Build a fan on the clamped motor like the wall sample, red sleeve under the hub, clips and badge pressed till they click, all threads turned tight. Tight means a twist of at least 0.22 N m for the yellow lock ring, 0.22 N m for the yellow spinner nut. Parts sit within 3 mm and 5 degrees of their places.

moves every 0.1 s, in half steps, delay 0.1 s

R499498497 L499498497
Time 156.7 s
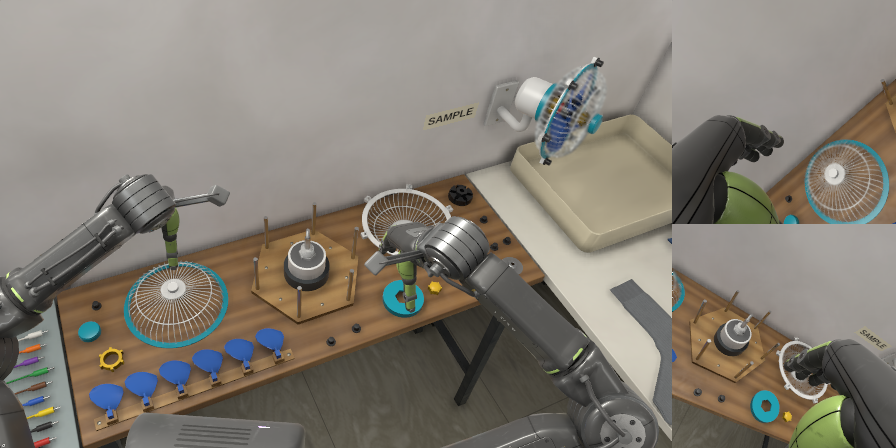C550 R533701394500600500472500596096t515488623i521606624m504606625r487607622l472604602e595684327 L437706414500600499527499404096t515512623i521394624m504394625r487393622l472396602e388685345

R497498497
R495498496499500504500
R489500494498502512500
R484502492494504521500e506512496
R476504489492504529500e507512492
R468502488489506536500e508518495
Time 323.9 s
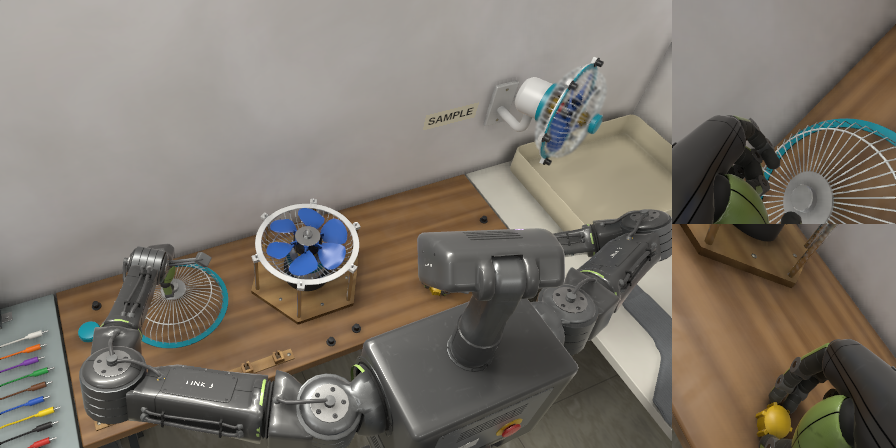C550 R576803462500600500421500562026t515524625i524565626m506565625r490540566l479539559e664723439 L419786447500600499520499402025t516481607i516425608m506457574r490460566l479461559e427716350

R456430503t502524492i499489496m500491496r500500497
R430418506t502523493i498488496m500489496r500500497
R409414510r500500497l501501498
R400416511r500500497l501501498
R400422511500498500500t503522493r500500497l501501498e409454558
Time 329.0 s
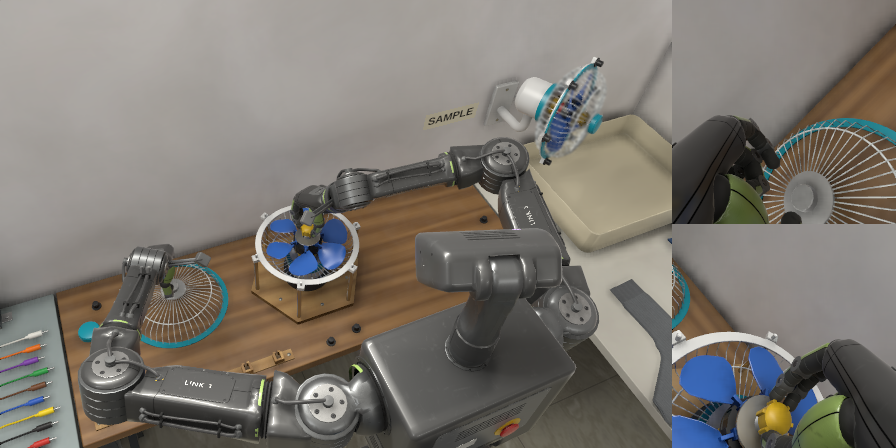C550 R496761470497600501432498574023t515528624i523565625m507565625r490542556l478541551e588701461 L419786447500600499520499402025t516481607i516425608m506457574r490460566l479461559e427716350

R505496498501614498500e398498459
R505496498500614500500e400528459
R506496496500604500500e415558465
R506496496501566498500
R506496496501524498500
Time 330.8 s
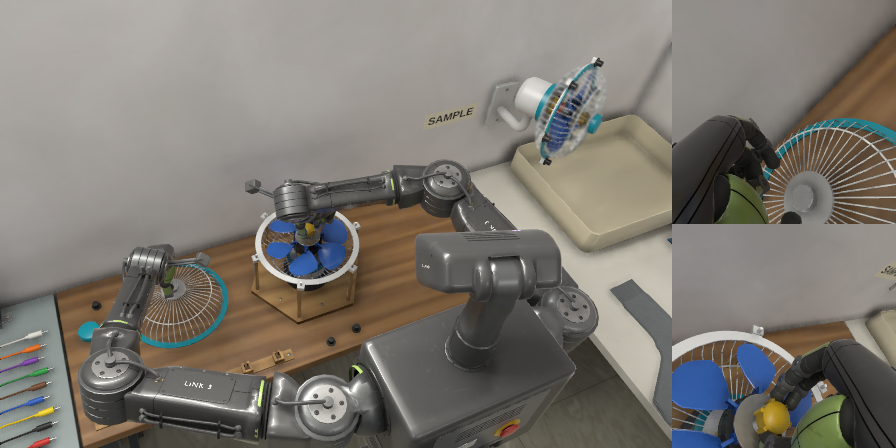C550 R497761470500600502546498589027t516525625i523567625m506567625r490543556l478541551e562707451 L419786446500600499520499402025t516481607i516425608m506457574r490460566l479461559e427716350

Rt499493500m500507500r500498507
Rt499498500
Rt499501500r500500504
Ri501500500l501500502
R502494505500492500500r500500502
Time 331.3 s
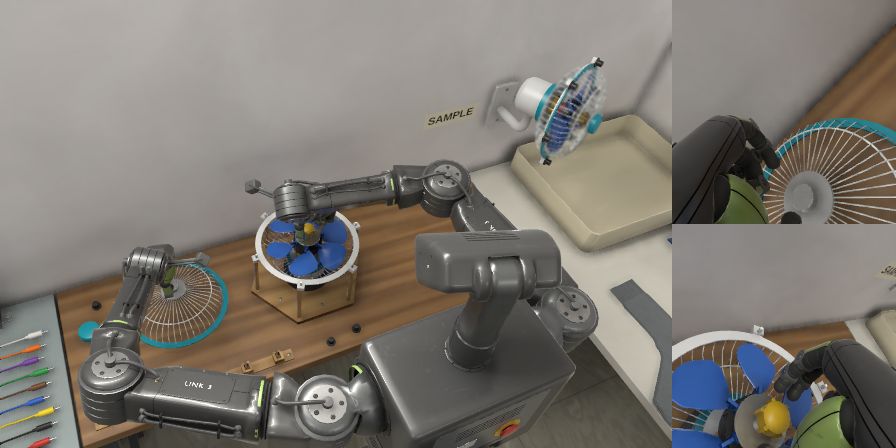C550 R497761470500600502546498589047t515516625i523577625m506577625r490540563l478539556e562707451 L419786446500600499520499402025t516481607i516425608m506457574r490460566l479461559e427716350

R500492511500480500500r500500502
R492492529500474500500l500500502
R479496546498474499500e499518502
R494498551497474501500e517518512
R521500548499474502500e542508526
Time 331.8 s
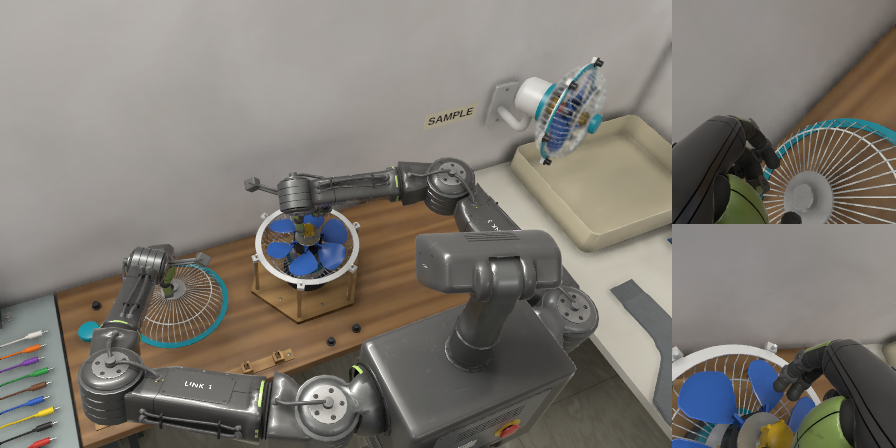C550 R494760476500600501530499595050t514513625i524577625m506577625r490540566l479539559e563708452 L419786446500600499520499402025t516481607i516425608m506457574r490460566l479461559e427716350

R544500526502474501500t500506499
R555500495500474500500t496507499
R540500461498474499500t492502499
R509500441498472499500t492498500
R472500449498472499500t494496500
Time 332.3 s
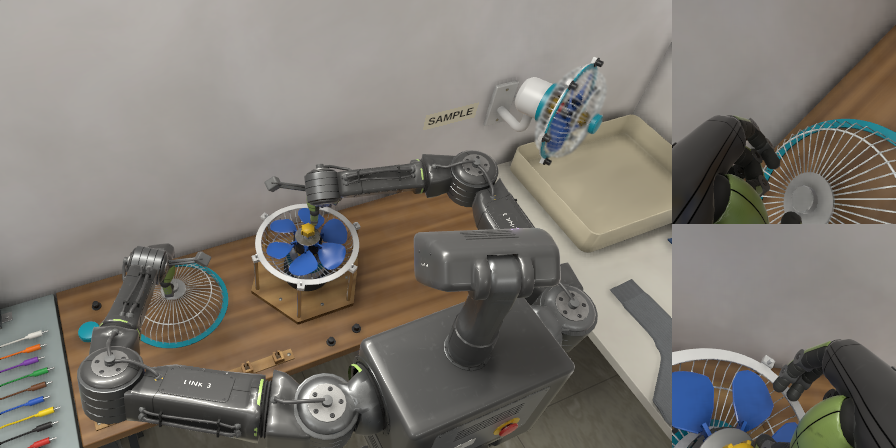C550 R502760479499600501507500600041t517522624i524577625m506577625r490540566l479539559e577708459 L420786447500600499520499402025t516481607i516425608m506457574r490460566l479461559e427716350

R445500469498474499500t497494501
R441500504498474499500t501493501
R455500535500474500500t505496501
R488498551502474501500t506500501e513500505
R520498550501474503500t505504500
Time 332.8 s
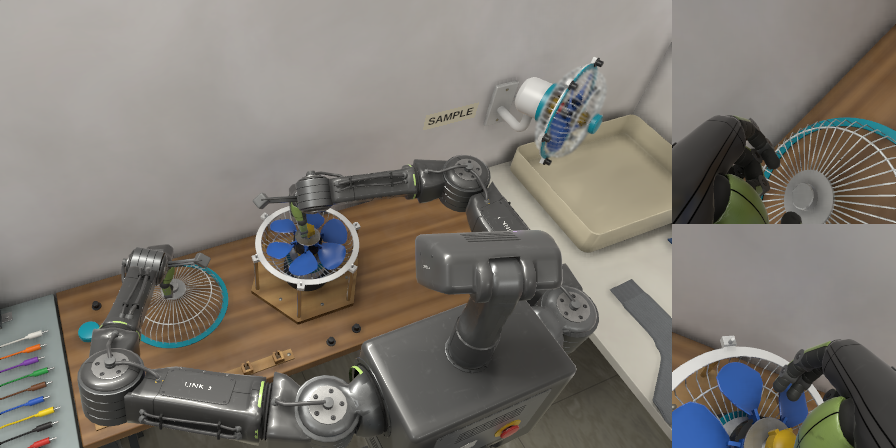C550 R491761474501600499484501599050t509512624i524577625m506577625r490540566l479539559e572710457 L419786446500600499520499402025t516481607i516425608m506457574r490460566l479461559e427716350

R547498530501476503500t501507500
R559500500500476500500t494508500
R547500470501474498500
R527500450501472498500t477496501
R499500449501470498500t473486502
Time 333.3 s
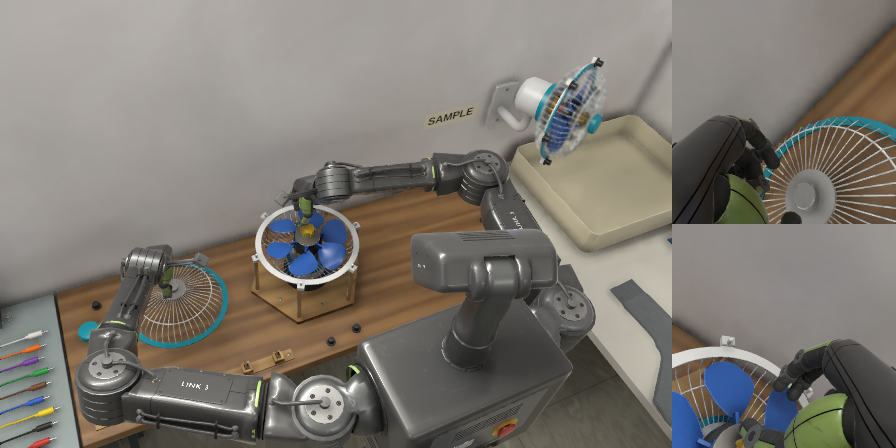C550 R495761478499600500460500592032t536530621i524577625m506577625r490540566l479539559e584709461 L418786446500600499520499402025t516481607i516425608m506457574r490460566l479461559e427716350

R472498460499470497500t472474504e471500492
R465500491499472497500t473469503e467502490
R464504528501472498500t478474500
R487504546501472498500t486484498
R520504552500474500500t488494498
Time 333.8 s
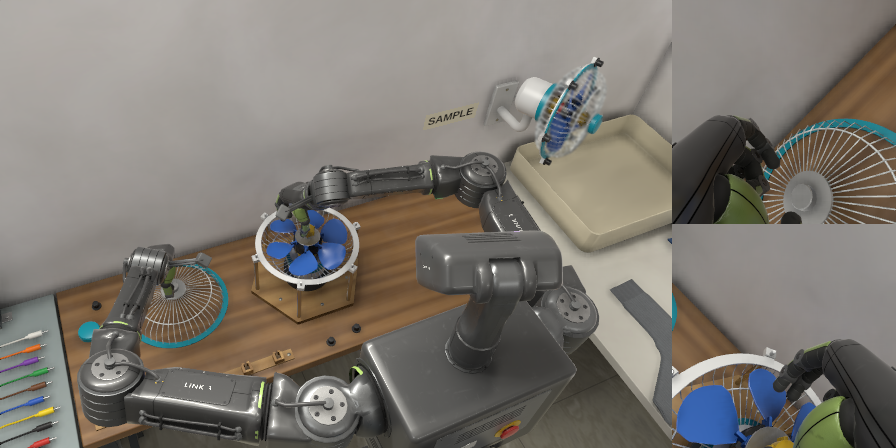C550 R488760472499600500440500580048t512514624i524577625m506577625r490540566l479539559e580710460 L420785446500600499520499402025t516481607i516425608m506457574r490460566l479461559e427716350

R550502539502474501500t487504498
R567502516503474499500t480511498
R560506488503472499500t477514499
R530506464502470501500t477519498
R481502446500470500500t503511500
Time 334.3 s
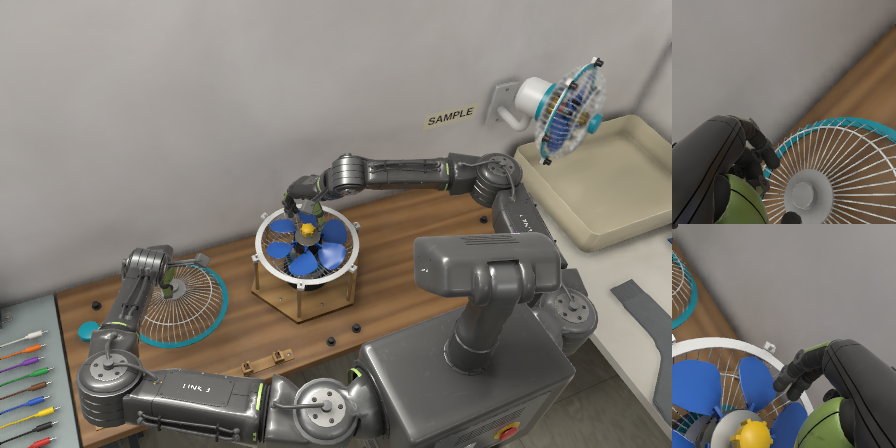C550 R495761476500600500422500562056t505506623i524577625m506577625r490540566l479539559e592713463 L420786446500600499520499402025t516481607i516425608m506457574r490460566l479461559e427716350

R451498454501472498500t511506501e458498491
R446496485500474500500t514502502
R455494520499474502500t513506501
R484498545499474502500t508510501
R518498551500474500500t503510500
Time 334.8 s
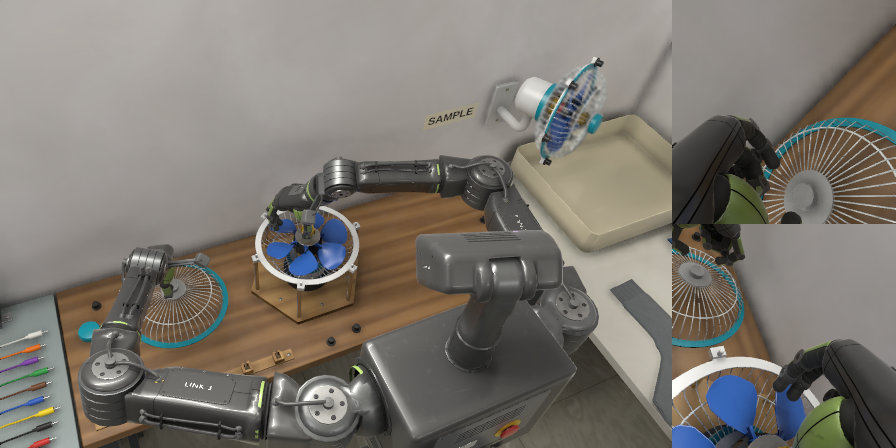C550 R486761469500600500409500542053t513509624i524577625m506577625r490540566l479539559e584714462 L419786446500600499520499402025t516481607i516425608m506457574r490460566l479461559e427716350

R546500532502474501500t499506500
R561502501500474500500t495500500
R552502468500474500500t494492501
R532502441498474499500t496482503
R497504433498472499500t502477503
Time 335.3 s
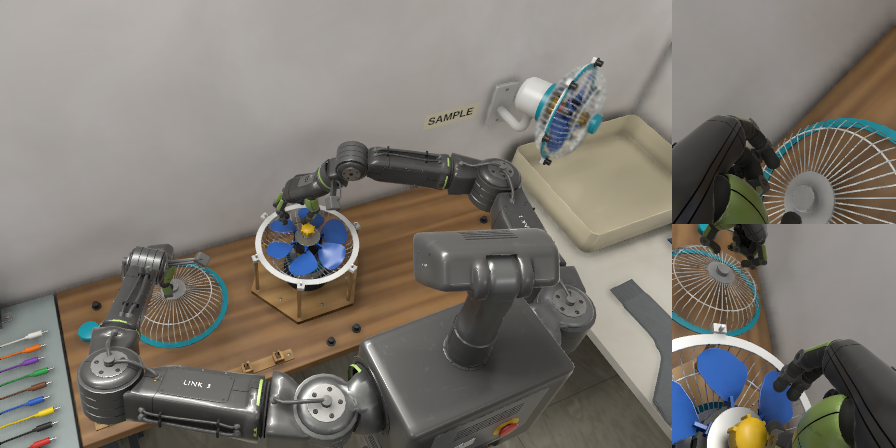C550 R491761476499600500402499519028t515535621i524577625m506577625r490540566l479539559e592717464 L419786447500600499520499402025t516481607i516425608m506457574r490460566l479461559e427716350

R468506437499472497500t511478503e456506493
R458508453498474499500t516491502e450506490
R470502470498476499500t512500501
R516500486498474499500t504505500
R558498498499474502500t498508500
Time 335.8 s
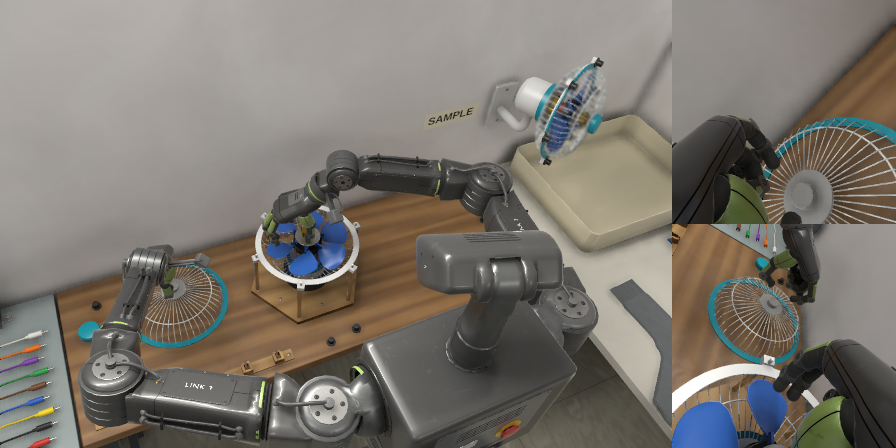C550 R486762462500600500400500492055t518507625i524577625m506577625r490540566l479539559e585719462 L419786446500600499520499402025t516481607i516425608m506457574r490460566l479461559e427716350

R559498502499484502500t496508499
R530496500500494500500t497505500
hold
Rt499501500
hold
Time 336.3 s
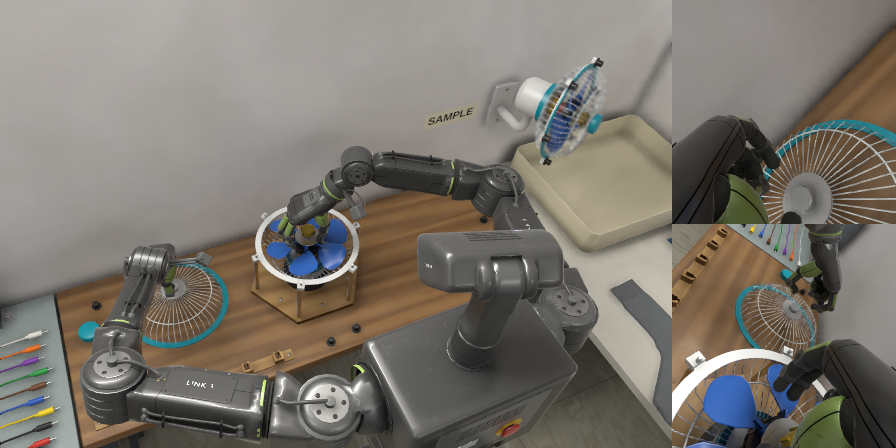C550 R495761462499600500402499479047t516516624i524577625m506578625r490540566l479539559e593721464 L420786447500600499520499402025t516481607i516425608m506457574r490460566l479461559e427716350

hold
R506498500
R506498500
hold
hold
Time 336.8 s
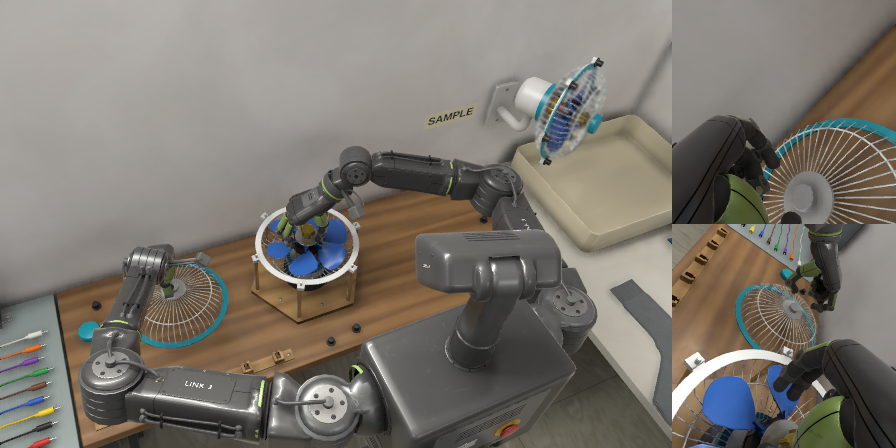C550 R495761462500600500402500480046t515516624i524577625m506578625r490540566l479539559e593721464 L419786446500600499520499402025t516481607i516425608m506457574r490460566l479461559e427716350

R508500531500506500500t500503500i500497500m500497500
R514502556500510500500t500505500i500495500m500496500
R514502543500508500500m500496500
R507502515t500504500i500495500m500496500
Rt500504500i500495500m500496500
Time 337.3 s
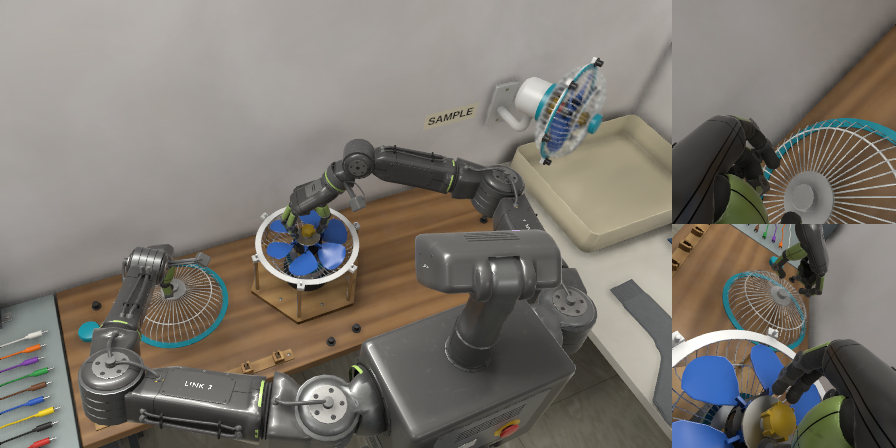C550 R496762470500600500401500484038t515520624i524573625m506574625r490540566l479539559e594722464 L419786447500600499520499402025t516481607i516425608m506457574r490460566l479461559e427716350

Ri500495500m500496500
Rt500504500i500495500m500496500
R503498499500504500500t500504500i500495500m500496500
R503498499499522502500t500504500i500498500m500496500
R504498499500542500500t500501500m500501500
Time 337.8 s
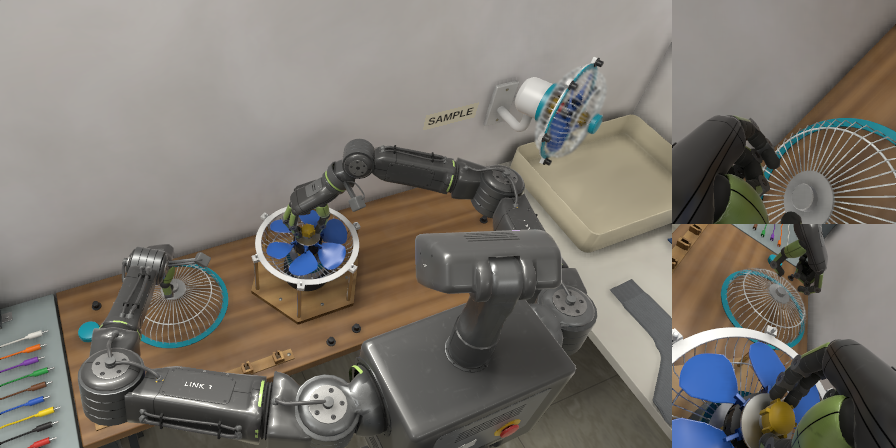C550 R496762470500600500401500485028t515525624i524567626m506568625r490540566l479539559e594722464 L419786446500600499520499402025t516481607i516425608m506457574r490460566l479461559e427716350

R504498499500562500500t502513497i499494498m500495498r500500499l500500499e512470502
R503498499500578500500t503523493i498487496m500490496r500500497l500500497
R501498496500584500500t504525492i498487496m500488496l501500497
R502498494500586500500t505525491i498486496m499487495r500500497
R500496494502586501500t507527489i497485495m499489495r500500497l501501498e457476491
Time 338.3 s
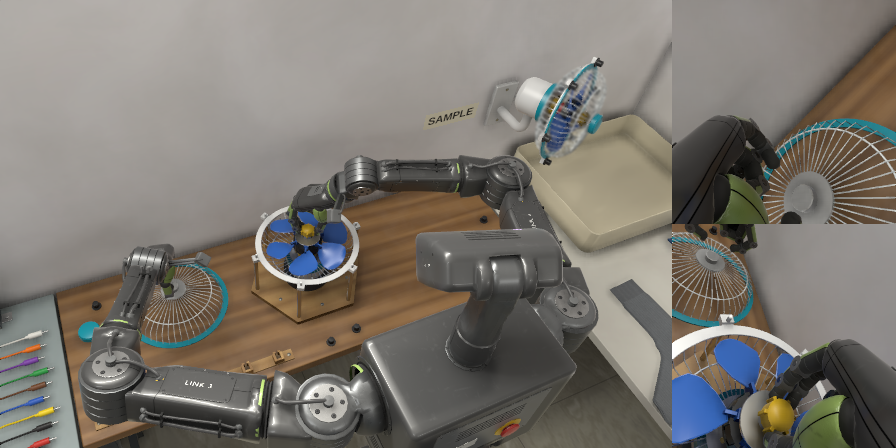C550 R497763470500600500409500542021t513529624i524565625m506565624r490540564l479539557e595715464 L419786447500600499520499402025t516481607i516425608m506457574r490460566l479461559e427716350

R499496496502584501500t508529488i497483494m499489495l500500498
R499496497500584500500m500490496r500500497l500500498
R499496497500586500500t508531487i497480493m500488495r500500497l500500498
R499496497500586500500t508532487i496479493m500488496l500501498e420494473
R498496499500586500500r500501497l500501498
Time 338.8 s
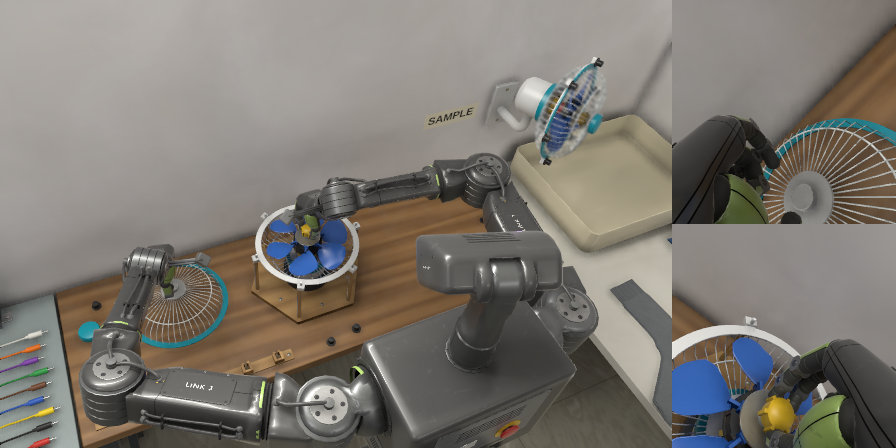C550 R497763470500600500466500594018t512530623i525564625m505563623r490540560l479540554e581711461 L419786446500600499520499402025t516481607i516425608m506457574r490460566l479461559e427716350

R498496499500586500500
R501496498500586500500t510533486l500501498e425506460
R501496498500586500500r499501499
R501496498498584499500
R501498498498586499500e424508445
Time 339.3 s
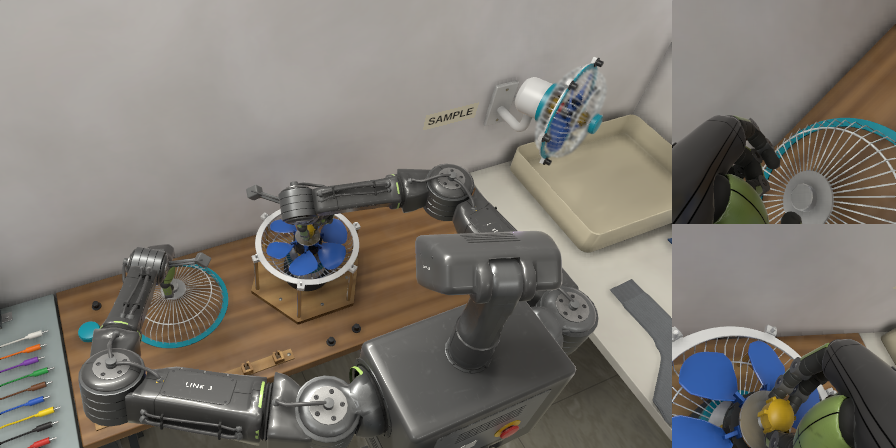C550 R497763470500600500535500594018t512530624i524564625m505562624r491541557l478541551e562712452 L419786446500600499520499402025t516481607i516425608m506457574r490460566l479461559e427716350

R501498498498580499500r500502499e433488439
R501496498500550500500
hold
R502498501499504502500
hold
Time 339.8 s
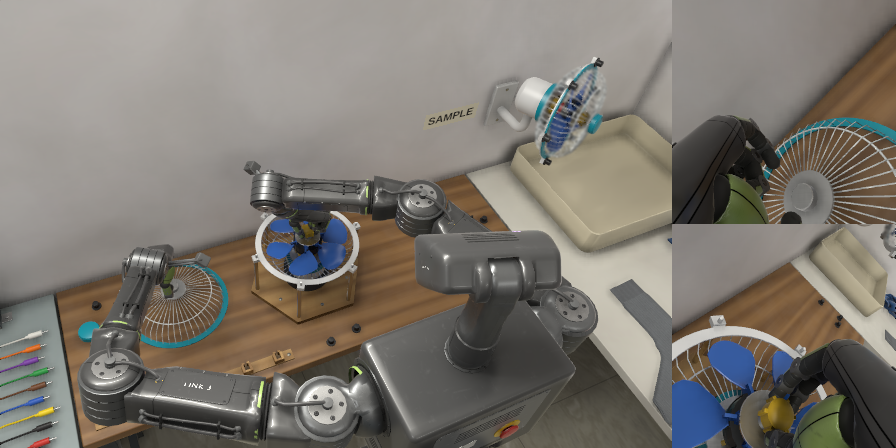C550 R496763470500600500583500556018t513530624i524564626m505562624r490543556l478541551e550712441 L419786446500600499520499402025t516481607i516425608m506457574r490460566l479461559e427716350

hold
R503498499498520499500e474494473
R504498499498538499500e463490455
R504496499499532502500
R504496499499514502500
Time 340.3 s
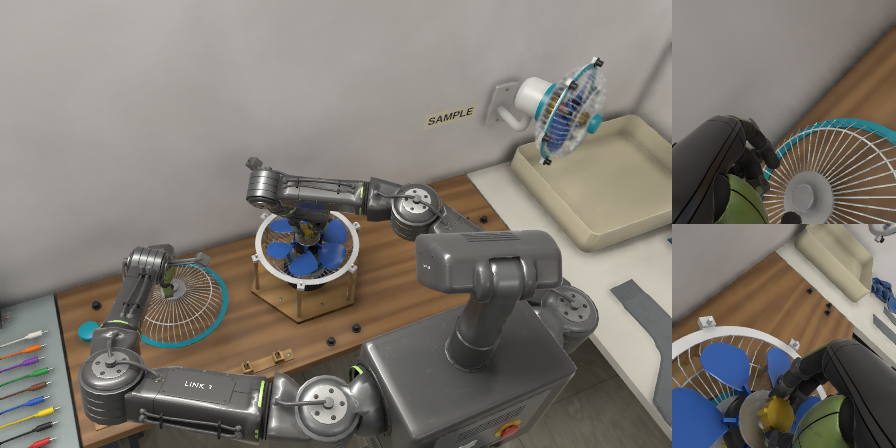C550 R496763469500600500590500544018t513530624i524564626m505562624r490543556l478541551e546711437 L419786446500600499520499402025t516481607i516425608m506457574r490460566l479461559e427716350

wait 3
Rt507526490i498483494m500492496
R504494499t503509498i499494499m500497499
Rt500499500i500501500m500501500
Rt500497500i499503500m500503500
Rt500496500i500505500m500505500
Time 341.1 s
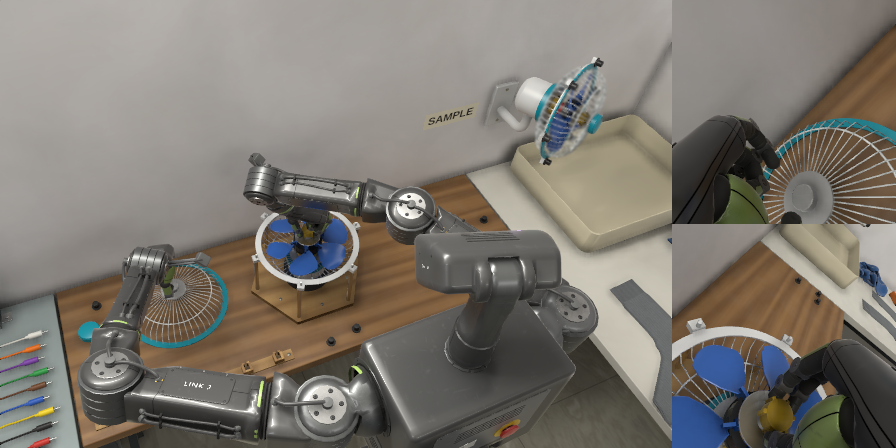C550 R496763470500600500592500538021t513528624i524565626m505562625r490543556l478541551e545711436 L419786446500600499520499402025t516481607i516425608m506457574r490460566l479461559e427716350

R505496498499496502500t502488500i500513499m501515500r500498504l500500503
R505498498497474501500t503487500i500510500m501517501r500499503l500499503
R507500498497446501500t502492500i500506499m502515500r500498507l501498506e543486545
R505498498500420500500t501498500m501503500r500499504l500499503
R503496497500406500500t500502500m500497500r500500504l501498503e572494558
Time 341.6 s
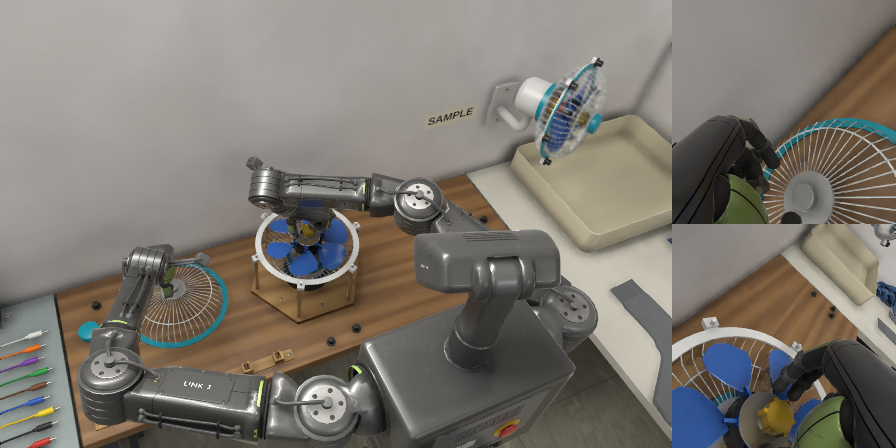C550 R496763470500600500583501556048t515515624i524577626m506579625r490542560l478540554e550709441 L419786447500600499520499402025t516481607i516425608m506457574r490460566l479461559e427716350

R504496495500394500500r500500502l501499503
R503500497499390502500r500500502e586506557
R503498497499388502500r500500502l500500502
R503498497500388500500r500500502
R503498499500388500500r500499501
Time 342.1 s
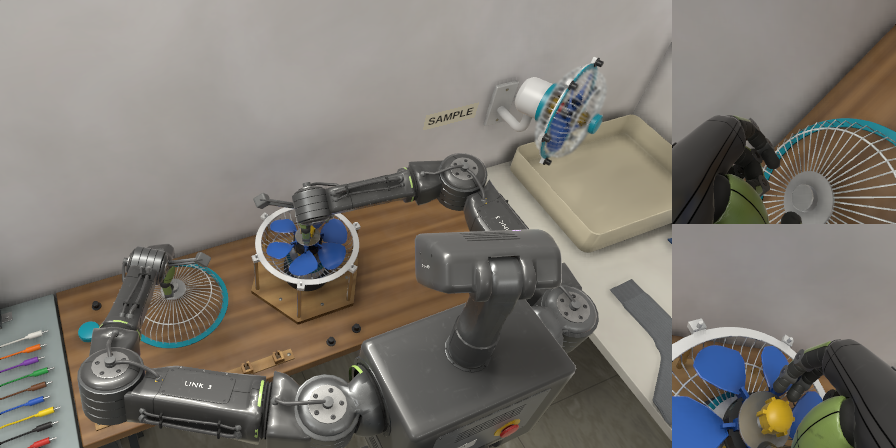C550 R497763470499600500502500600044t515517624i524577625m506577625r490541565l479539559e573707457 L419786446500600499520499402025t516481607i516425608m506457574r490460566l479461559e427716350

R503500499500390500500r500499501
R503498499499394502500
R503498499499402502500
R502498501499410502500
R502500501499416502500
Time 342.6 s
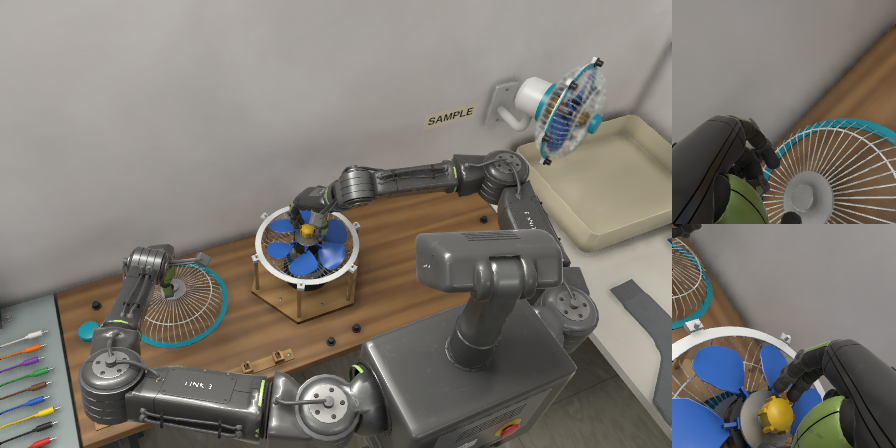C550 R497762470499600500417499556044t515517624i524577625m506577625r490540566l479539559e594712464 L419786446500600499520499402025t516481607i516425608m506457574r490460566l479461559e427716350

R501498498499420502500
R503498499500418500500
R503498499500416500500
R503498499499422502500e454544492
R501498498501450503500
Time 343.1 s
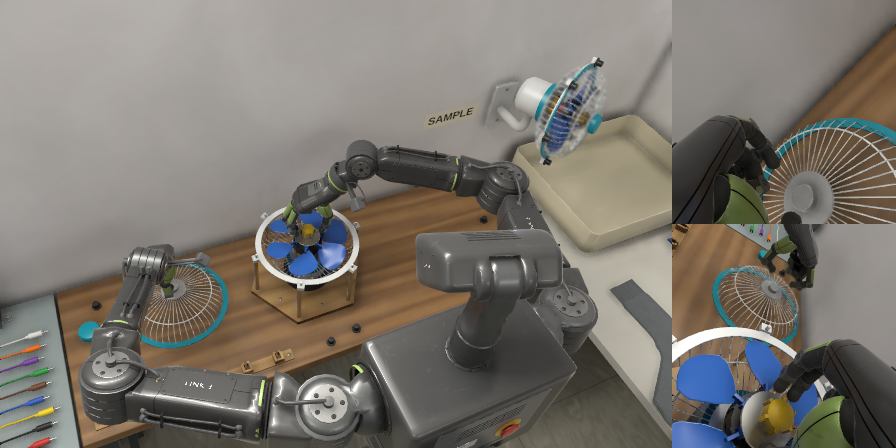C550 R497762470499600499401499483044t515517624i524577625m506577625r490540566l479539559e594720464 L419786446500600499520499402025t516481607i516425608m506457574r490460566l479461559e427716350

hold
hold
R505498498500500500500
hold
Rt500505500i500496500m500496500
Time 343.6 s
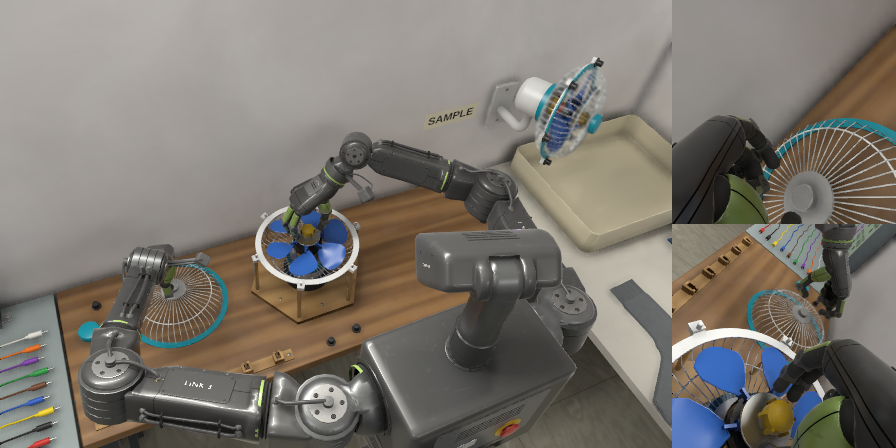C550 R496762470498600499407498462044t515517624i524577625m506577625r490540566l479539559e591724463 L419786446500600499520499402025t516481607i516425608m506457574r490460566l479461559e427716350

R501498498501506498500
R501496498501510498500i500496500m500496500
R501496496503508499500t500504500i500496500m501496500
R503500497i500496500m501496500
Rt500503500i500496500m500496500
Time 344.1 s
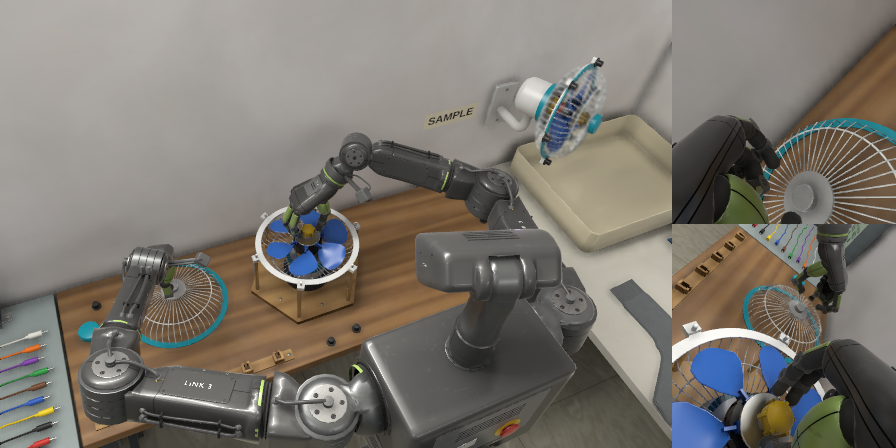C550 R496762470499600500406499467035t515522624i524572625m506572625r490540566l479539559e591723463 L419786446500600499520499402025t516481607i516425608m506457574r490460566l479461559e427716350

R504500501500504500500t500499500i500496500m500496500
R502498501500524500500t500498500i500496500m500501500
R503498499500548500500i500496500m500501500
R505498498500568500500i500496500
R505498498500576500500i500496500
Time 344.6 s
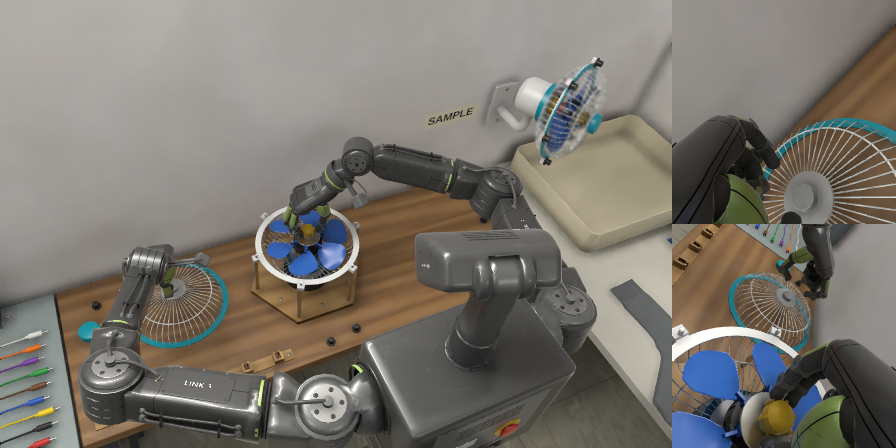C550 R496762470500600500401500484031t515522624i524566625m507570625r490540566l479539559e594722464 L419786447500600499520499402025t516481607i516425608m506457574r490460566l479461559e427716350

R503498499499582502500t500502500i499500500m500499500
R502498501499586502500t501516497i498493498m500493498r500500498l500501499
R502498501500590500500t503529491i498487495m499486495r500500497l501500498
R504498501500594500500t503534487i497482494m499484494l501501497
R503496503500598500500t502526490r500500497
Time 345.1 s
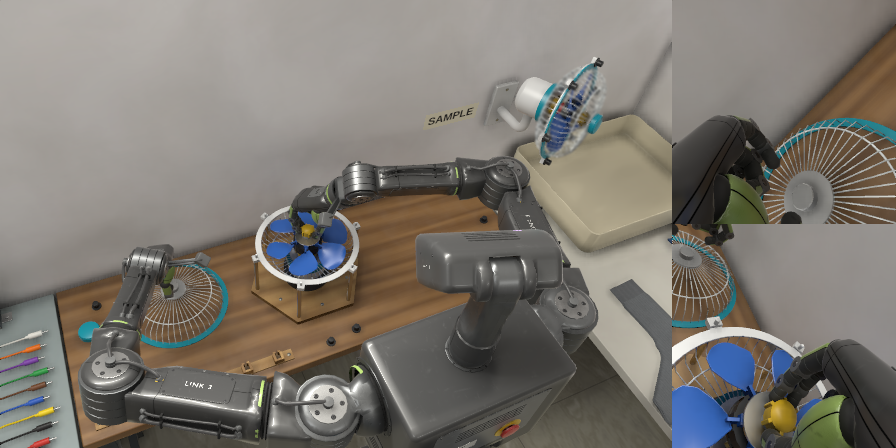C550 R496763469500600500417500556020t516530623i524564625m506566624r490540564l479539558e594715464 L419786446500600499520499402025t516481607i516425608m506457574r490460566l479461559e427716350

R505496504500600500500t500519494i498486496m500489496r500500497l501500497
R506496502500602500500t501522492i498485495m500488496r500500497l500500498
R508496501500602500500t501526489i498484494m500487495r500500497l500500498e414494467
R506496500499600497500t502529488i497484494m499486494r500500497l500500498
R507496498499600497500t502531487i496482493m499483493l500501498
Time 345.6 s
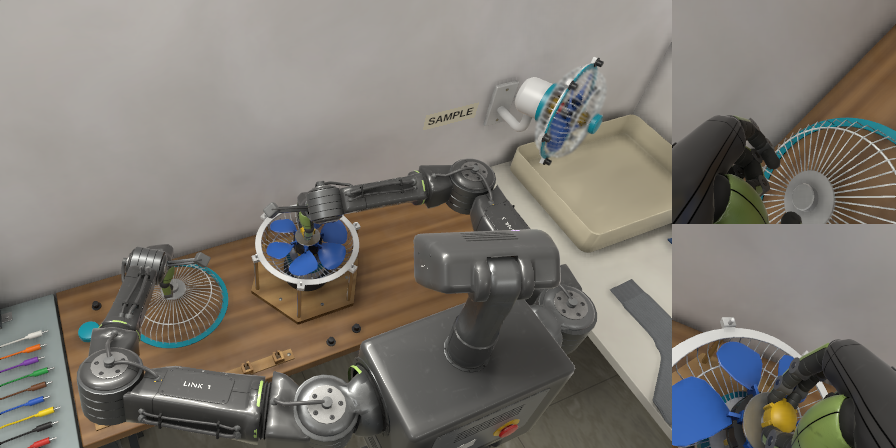C550 R496763470499600500493500600018t516530623i524562625m507565624r490540560l479540554e575713458 L419786447500600499520499402025t516481607i516425608m506457574r490460566l479461559e427716350

R509496499498600499500r500501498l500501498e416496450
R510498497498600499500e419484443
R508498495499596497500e416488433
R508498495499588497500m499485494r499501499l500501499e421486425
R507496492498568499500e436488430
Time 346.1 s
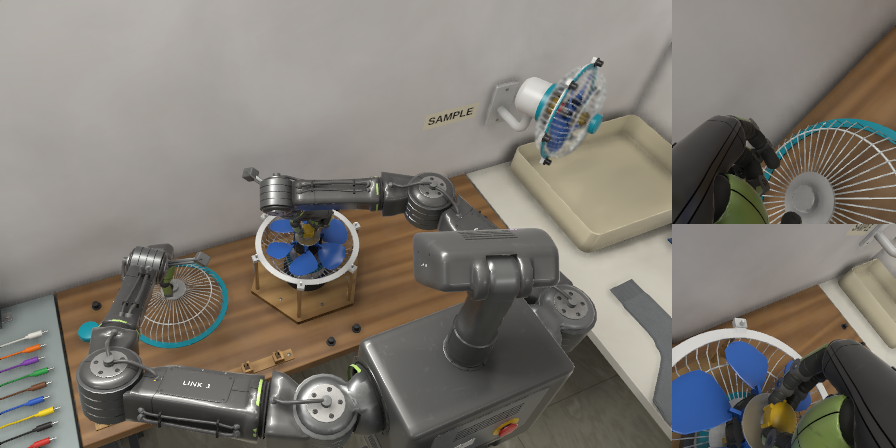C550 R496763471500600500575501566017t517530624i523561625m507563624r491541558l479541552e553712445 L419786447500600499520499402025t516481607i516425608m506457574r490460566l479461559e427716350

R505494491499536502500e463496457
Rt500532486r500501499
hold
R505496491497500501500
hold
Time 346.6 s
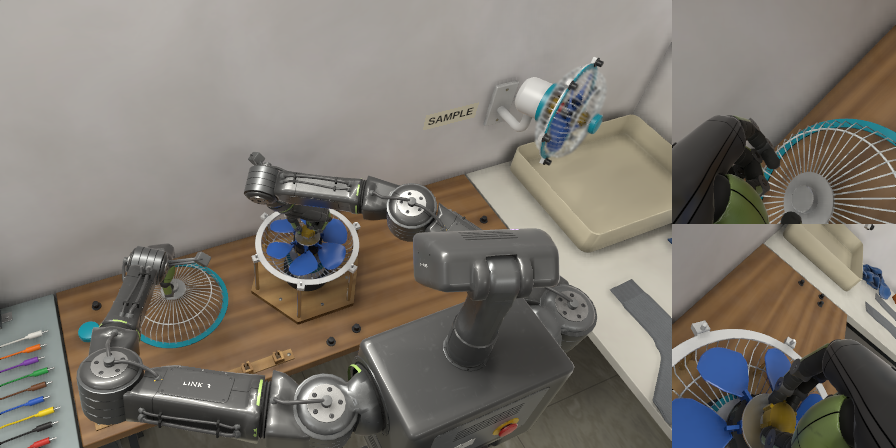C550 R496763471500600500592500540017t517530624i523561625m506563625r490542556l478542551e546710436 L419786447500600499520499402025t516481607i516425608m506457574r490460566l479461559e427716350

hold
Rt499520493i499489496m499491496
R505494491t500503499i500498499m500498499
Rt500498500i500502500m500502500
Rt500497500i499504500m500504500
Rt499493500i500509500m500508500r500499501l500499501
R505496493497494501500t497487500i500515500m500512500r500497503l501498503
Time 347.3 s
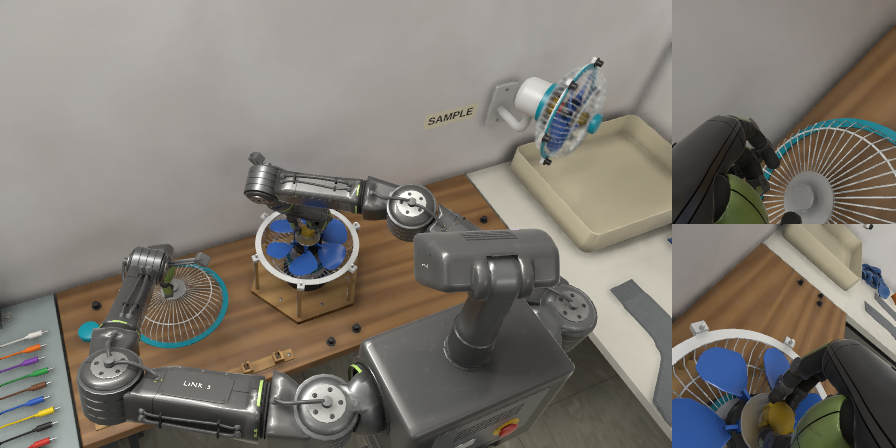C550 R496763470500600500592500539023t518527624i524564625m506566625r490542556l478542551e545710436 L419786446500600499520499402025t516481607i516425608m506457574r490460566l479461559e427716350

R506498496497472501500t497487500i499516500m500509500r500499506l501498505
R505500498497446501500t498493500i500509500r500499505e544490544
R504500499497422501500t499500500i500501500e562494557
R502500501499406502500i500497500r500500502l500500502e568498559
R503498499500394500500i500497500r500500502e577502558
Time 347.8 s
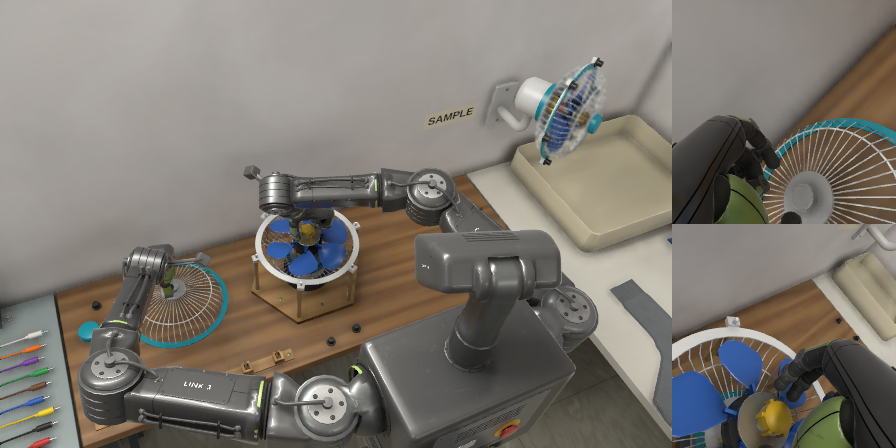C550 R497762470500600499565501576047t515515624i524579625m506577625r490540562l479539556e554708445 L419786446500600499520499402025t516481607i516425608m506457574r490460566l479461559e427716350

R503498497500390500500r500500502l500500502
R503498499499388502500r500500502l500500502
R503498499499388502500r500500502e592492540
R503498499500388500500
R503498499500388500500
